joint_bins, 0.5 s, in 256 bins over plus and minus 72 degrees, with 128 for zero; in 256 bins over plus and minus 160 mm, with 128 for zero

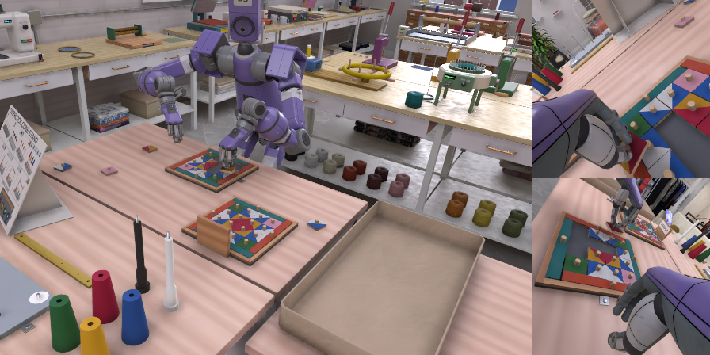R joints 79 55 -56 124 67 -67 8, 448 -111 70, 0 -2 -100, 60 80 -1, 22, tips 15 28 124, 24 66 125, 7 65 125, -10 41 65. L joints 55 27 -12 117 33 -96 10, 524 185 69, 0 1 -100, -96 29 0, 4, tips 15 -38 125, 24 -56 126, 7 -58 125, -10 -40 65. Torso joints 403. Base. Camera 1781 924 777, -81 -37 -46, -45 89 7

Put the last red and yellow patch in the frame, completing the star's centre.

126 141 136 99 172 128 58 60 128 128 128 128 128 128 128 128 128 128 128 128 133 123 118 125 139 131 113 0 128 128 128 128 128 128 128 128 128 128 128 128 128 128 128 128
